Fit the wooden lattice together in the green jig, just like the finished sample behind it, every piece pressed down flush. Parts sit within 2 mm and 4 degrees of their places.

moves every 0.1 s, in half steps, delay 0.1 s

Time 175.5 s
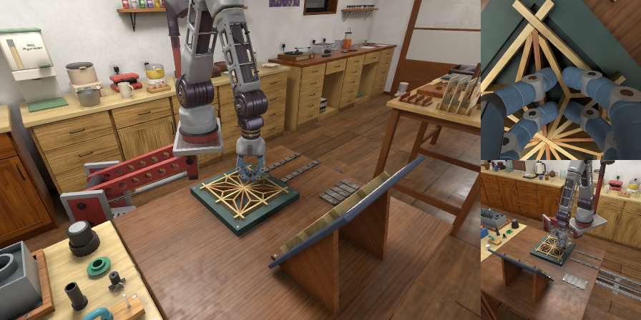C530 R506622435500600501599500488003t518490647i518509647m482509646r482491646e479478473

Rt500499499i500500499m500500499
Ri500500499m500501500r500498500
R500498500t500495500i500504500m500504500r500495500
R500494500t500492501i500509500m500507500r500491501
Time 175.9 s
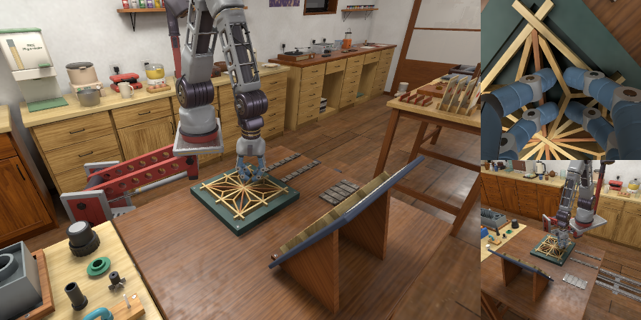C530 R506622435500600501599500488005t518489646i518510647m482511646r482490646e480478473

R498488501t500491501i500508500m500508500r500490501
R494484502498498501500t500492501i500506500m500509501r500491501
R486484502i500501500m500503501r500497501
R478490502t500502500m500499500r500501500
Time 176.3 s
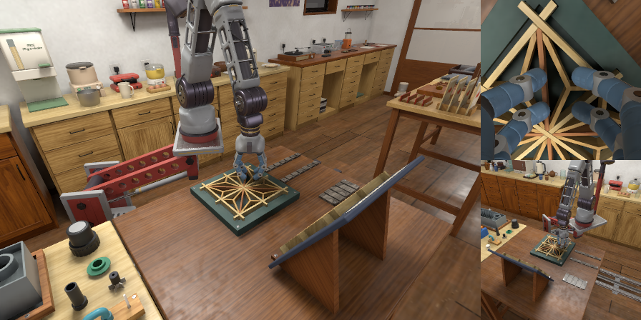C530 R505620435500600500599500489023t518479647i518518647m482519646r482480647e478477475

R476500502m500498500r500503500
R486510502
R496514501
R500512500t500501500
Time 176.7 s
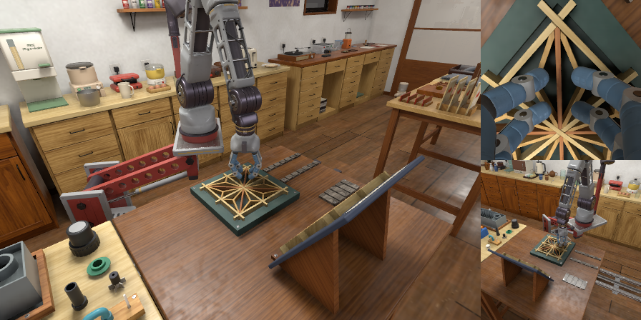C530 R502620435500600500599500489020t518482646i518518647m482518646r482482647e476476476

R500508500
hold
hold
R502492499t500496500i500504500m500504500r500496500
R501476502t500493500i500508500m500509500r500491500
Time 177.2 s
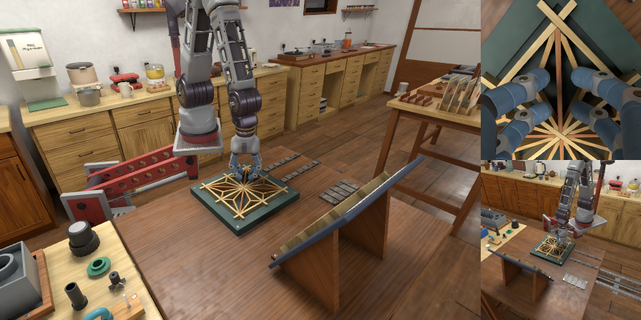C530 R502621436500600500599500489019t518483646i518517646m482517646r482483646e477477475

R494452510t500490500i500511500m500511500r500489500
R487438520i500508500m500508500r500492500
R484430525i500504500m500504500r500496500
R484430525m500501500r500499500
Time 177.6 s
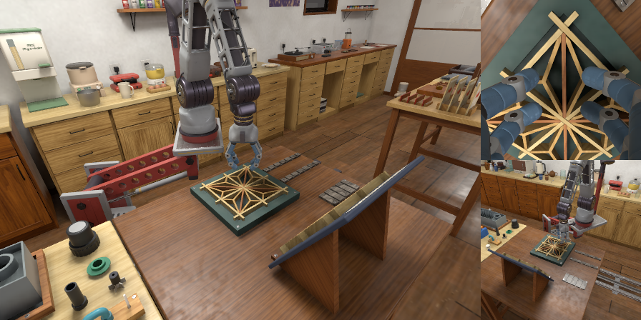C530 R500610438500600500599500489039t518473647i518528647m482528646r482472647e472473483

R484430525
R484430525
R484430525
R485436523
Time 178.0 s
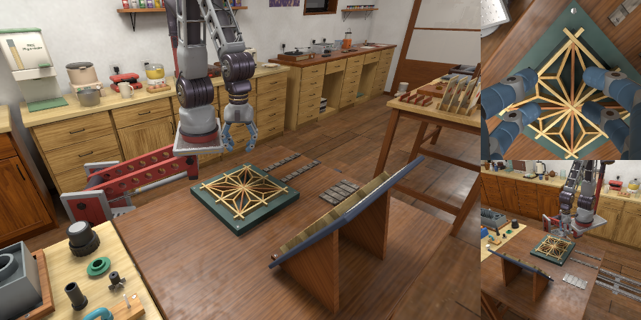C530 R497596444500600500599500489040t518472647i518528647m482528646r482472647e462467498

R492460515
R497484505
hold
hold
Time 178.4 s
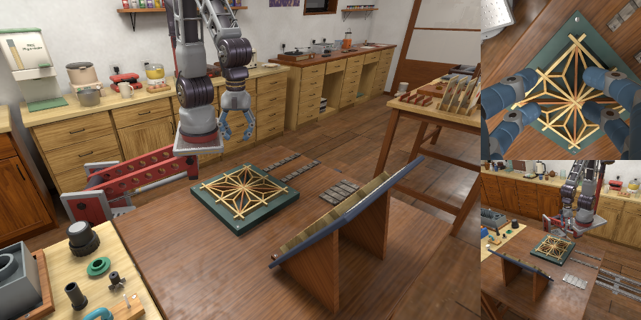C530 R495588446500600500599500489040t518472647i518528647m482528646r482472647e456466507

hold
hold
hold
hold
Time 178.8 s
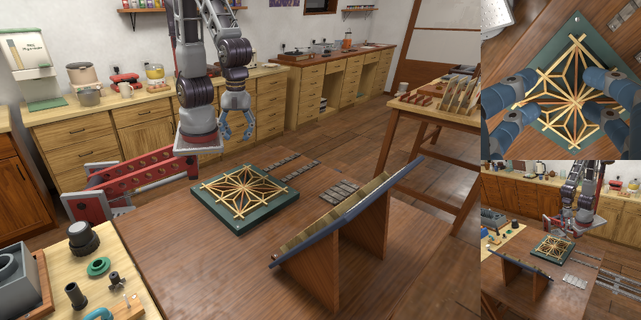C530 R495588446500600500599500489040t518472647i518528647m482528646r482472647e457466507

hold
hold
hold
hold
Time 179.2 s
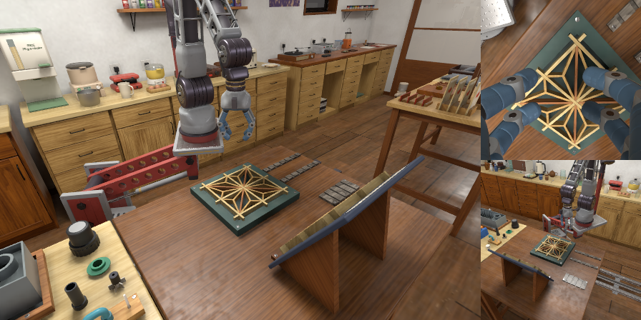C530 R495588446500600500599500489040t518472647i518528647m482528646r482472647e457466507

done
